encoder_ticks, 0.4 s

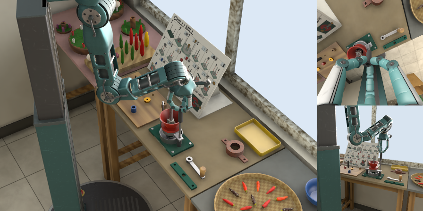R joints 21 -2 126 42 -107 124, 366 -32 232, 0 2 -100, -59 -81 -2, 12, tips 0 -17 152, 8 5 151, -15 8 151. Torso joints 789. Base. Camera 38 -1448 1590, 12 72 -68, 99 -17 0
2289,2031,3483,2525,828,3459,12,0,-17,152,8,5,151,-15,8,151,789,0,0,2048

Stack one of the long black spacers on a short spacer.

2289,2002,3418,2509,898,3396,0,0,-9,148,0,0,147,-4,4,146,789,0,0,2048
